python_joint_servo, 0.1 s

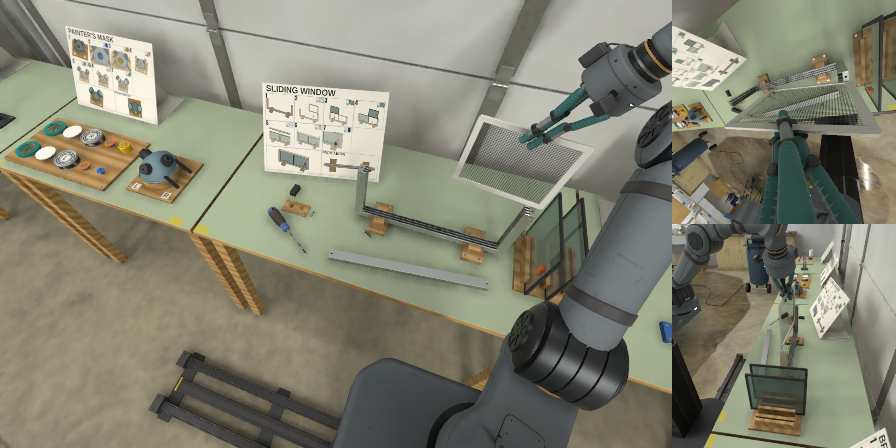R joints 18 -7 38 49 -13 116 -71, 653 -4 421, 6 43 -90, 40 -84 -37, 10. Torso joints 877. Base. Camera 8 194 880, 54 20 -82, 34 -94 0
arm.servo_j([0.316, -0.127, 0.663, 0.851, -0.227, 2.022, -1.235])
arm.gripper.move(0.010)
torso.move(0.877)
base.move(0.000, 0.000, 0.000)

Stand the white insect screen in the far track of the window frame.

arm.servo_j([0.300, -0.151, 0.713, 0.760, -0.270, 2.107, -1.326])
arm.gripper.move(0.000)
